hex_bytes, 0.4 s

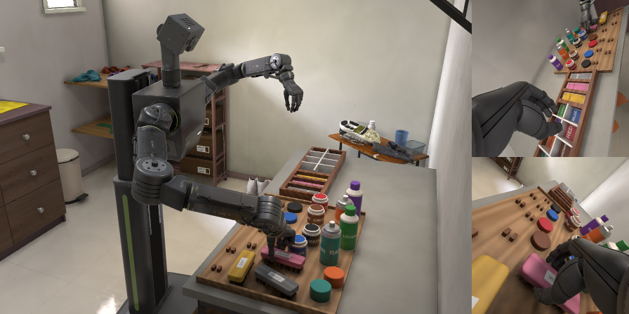R 113 686 997, 1 100 0, 49 -1 87, 46, tips 13 11 104, 20 69 105, 5 69 105, -8 34 55, -18 33 50. L 225 461 1680, 0 100 0, -52 0 86, 15, tips 13 -25 105, 20 -53 105, 5 -54 105, -9 -34 55, -18 -33 50. Base. Camera 734, 0 37 93, 100 0 0

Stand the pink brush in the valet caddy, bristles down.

8057FE815800800800B538018288018017E18018007E0802800800800800800800800800800800800800CF0800800800800800800800800800800800800800800800800800800
